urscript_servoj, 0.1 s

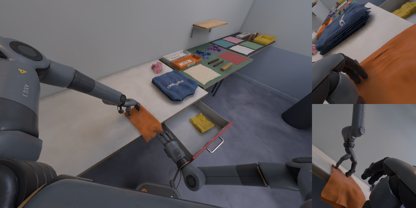R joints 39 53 -107 108 -81 -60 134, 365 6 832, 57 47 -67, 52 43 74, 78, tips 17 0 124, 28 94 125, 6 94 125, -17 94 121. L joints 96 59 -136 99 141 2 -32, 569 244 817, -1 -2 -100, -78 62 0, 58, tips 17 -9 124, 27 -84 125, 6 -84 125, -16 -84 121. Torso joints 684. Base. Head 9 49. Camera 126 11 1437, 65 10 -75, 15 -99 0
servoj([0.6779, 0.9216, -1.8696, 1.8829, -1.4197, -1.0398, 2.3436]) # right
rq_move(49) # right
set_thumb([0.017, 0.000, 0.124]) # right
set_index([0.028, 0.094, 0.125]) # right
set_middle([0.006, 0.094, 0.125]) # right
set_ring([-0.017, 0.094, 0.121]) # right
servoj([1.6814, 1.0290, -2.3721, 1.7204, 2.4669, 0.0408, -0.5547]) # left
rq_move(100) # left
set_thumb([0.017, -0.009, 0.124]) # left
set_index([0.027, -0.084, 0.125]) # left
set_middle([0.006, -0.084, 0.125]) # left
set_ring([-0.016, -0.084, 0.121]) # left
set_torso([0.684])
set_base([0.000, 0.000, 0.0000])
set_head([0.1504, 0.8490])

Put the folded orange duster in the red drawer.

servoj([0.6789, 0.9211, -1.8687, 1.8826, -1.4174, -1.0381, 2.3431]) # right
servoj([1.6600, 1.0365, -2.3543, 1.7065, 2.4528, 0.0303, -0.5568]) # left
set_thumb([0.016, -0.010, 0.124]) # left
set_base([0.000, 0.000, 0.0002])
